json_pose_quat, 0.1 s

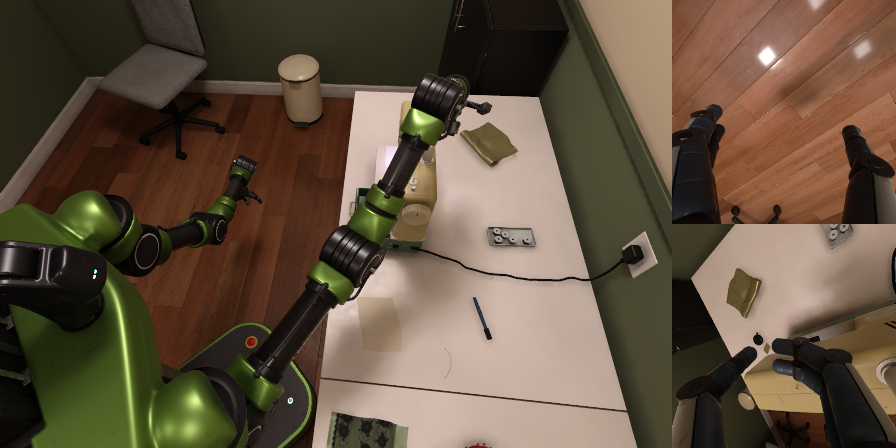R 861 -27 1058, 39 5 -92, -84 -39 -37, 17, tips 0 -39 146, 12 -3 138, -12 -6 136. L 442 593 405, 0 0 -100, -100 0 0, 126, tips 0 75 145, 12 -74 147, -12 -74 147. Camera 239 -391 1690, 30 44 -85, 78 -63 -4
{"right": {"position": [0.861, -0.027, 1.058], "rotation": [0.130, -0.820, 0.537, -0.150], "gripper": 0.017, "thumb": [0.000, -0.039, 0.146], "index": [0.012, -0.003, 0.138], "middle": [-0.012, -0.006, 0.136]}, "left": {"position": [0.442, 0.593, 0.405], "rotation": [0.001, 0.707, -0.707, 0.000], "gripper": 0.126, "thumb": [0.000, 0.075, 0.145], "index": [0.012, -0.074, 0.147], "middle": [-0.012, -0.074, 0.147]}}

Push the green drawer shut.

{"right": {"position": [0.822, 0.026, 1.074], "rotation": [0.112, -0.829, 0.514, -0.189], "index": [0.012, -0.004, 0.138]}}
